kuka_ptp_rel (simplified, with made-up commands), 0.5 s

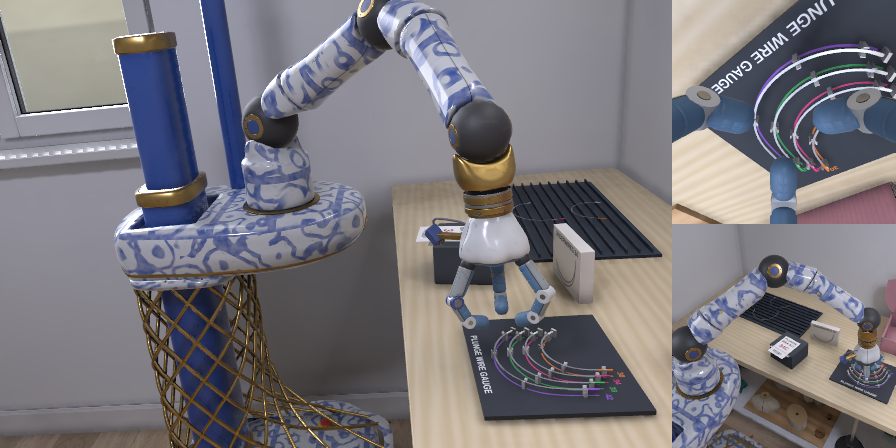R joints 28 54 -39 78 39 53 -97, 428 -462 74, 8 -11 -99, 93 37 3, 39, tips 0 -28 133, 24 14 133, -24 14 132. Torso joints 526. Base. Camera 308 -1174 480, -11 94 -33, 99 8 -10

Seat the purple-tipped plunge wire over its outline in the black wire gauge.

PTP_REL {A1 -10.82, A2 -18.54, A3 0.42, A4 28.45, A5 6.59, A6 -25.85, A7 -9.60}
GRIP(39.7)
